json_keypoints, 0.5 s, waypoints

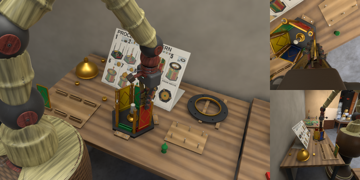R 460 -158 176, -1 0 -100, -35 -94 0, 5. Base. Camera -234 -559 929, 64 42 -65, 58 -81 4
{"arm": {"points": [460.7, -157.4, 296.0, 464.4, -146.3, 176.0, 455.8, -169.2, 176.1]}, "base": [0.0, 0.0, 0.000]}

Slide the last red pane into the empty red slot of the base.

{"arm": {"points": [465.4, -146.7, 292.4, 468.2, -137.6, 172.4, 461.2, -156.3, 172.4]}, "base": [0.0, 0.1, 0.000]}
